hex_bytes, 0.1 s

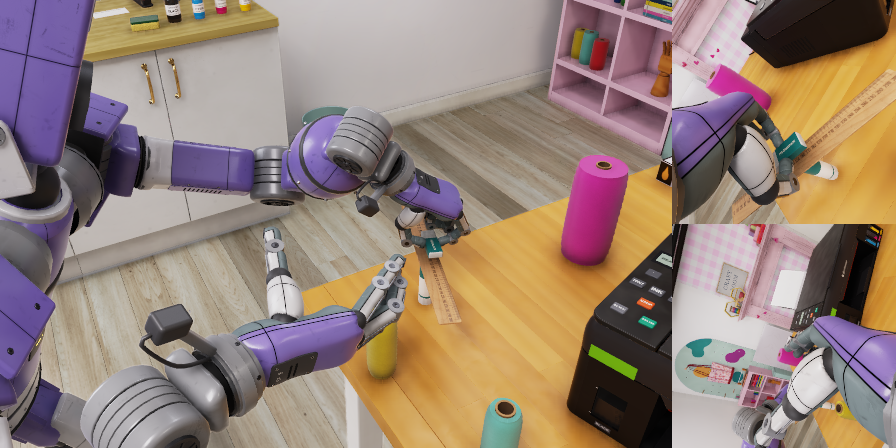R -16 355 456, 15 -14 98, 96 26 -11, 96, tips 15 -12 123, 21 106 124, 4 106 125, -13 107 122. L 120 569 745, -1 98 21, -100 1 -5, 7, tips 18 -31 107, 18 -61 109, 6 -45 63, -10 -42 56. Camera 674, -2 58 82, 100 4 0

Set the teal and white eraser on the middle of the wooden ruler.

800800800800800800000800800800800800800800800800800800800803803804800800800FFF800800800800800800800800800800800800
